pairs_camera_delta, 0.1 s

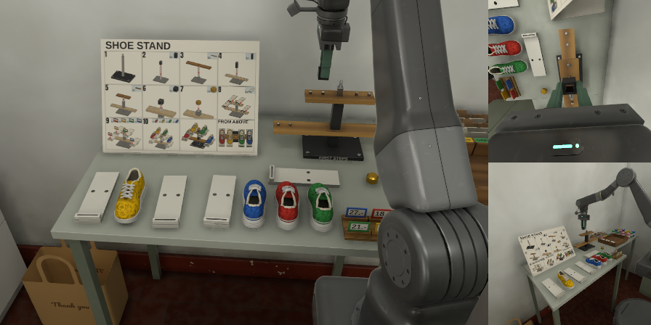R 198 -228 1069, 0 80 60, 7 -60 80, 25. Base. Camera 687, 0 -80 -60

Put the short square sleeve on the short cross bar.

position x=+10 y=+1 z=-1 grip=-11 | base forward=+0 left=+0 turn_left=+0.0
